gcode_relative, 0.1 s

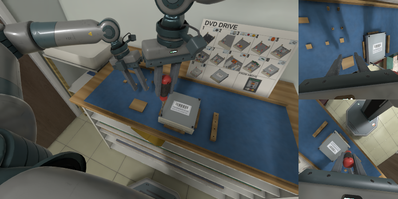R 419 102 199, 0 0 -100, -63 78 0, 33. L 506 238 79, -1 -40 -92, -2 -92 40, 50. Camera 125 32 510, 59 25 -77, 39 -92 0

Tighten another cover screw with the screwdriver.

T1 G91 G1 X-0.5 Y-1.0 Z-0.1 A0.0 B0.0 C-11.9 S22.7
